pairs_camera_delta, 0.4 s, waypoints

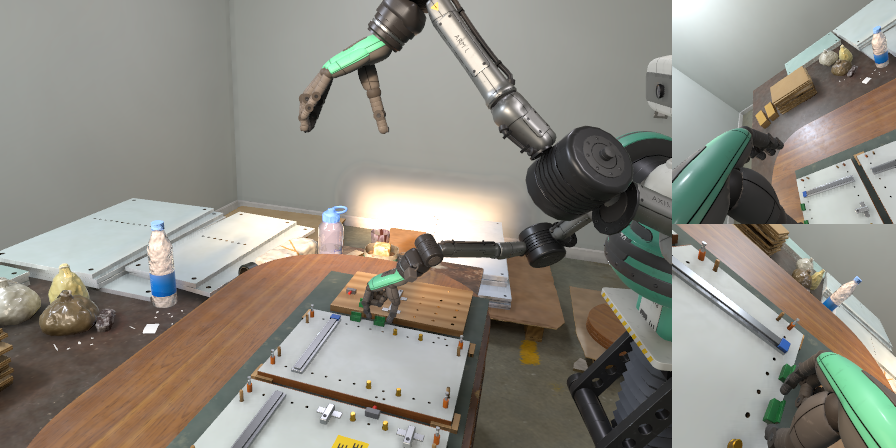R 111 234 1290, -4 94 33, -93 -15 32, 23, tips 15 20 124, 15 74 126, 6 43 74, -10 40 64, -22 40 58. L 15 -156 795, -2 94 33, 99 7 -15, 96, tips 15 12 123, 21 -106 124, 4 -106 125, -13 -107 122, -28 -104 102. Base. Camera 884, 2 -94 -33

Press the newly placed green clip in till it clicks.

R: position x=+18 y=-4 z=-10 rotation rx=-7.3 ry=-2.4 rz=+5.0 grip=-1 thumb thumb_x=+0 thumb_y=+0 thumb_z=+0 index index_x=+0 index_y=+0 index_z=+0 middle middle_x=+0 middle_y=+0 middle_z=+0 ring ring_x=+0 ring_y=+0 ring_z=+1 little little_x=+0 little_y=+0 little_z=+0 | L: position x=+0 y=+0 z=+0 | base forward=+0 left=+0 turn_left=+0.0
